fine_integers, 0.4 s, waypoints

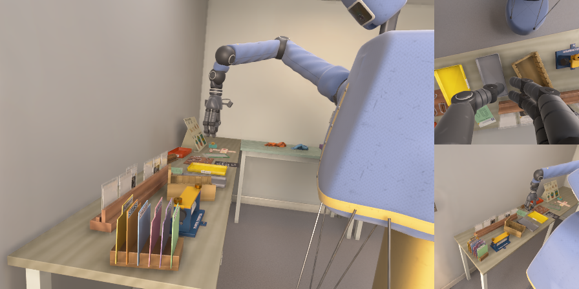R 657 -222 280, 0 0 -100, 0 100 0, 8, tips 0 -16 177, 15 14 178, -15 14 178. Camera 212 870 428, 35 -92 -17, -93 -37 9
65669,-22230,28046,0,-31397,-43,778,0,-1605,17664,1517,1423,17773,-1517,1423,17774

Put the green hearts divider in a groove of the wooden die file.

67542,-15399,28075,1610,-31358,-18,787,0,-1592,17622,1517,1460,17755,-1517,1460,17755
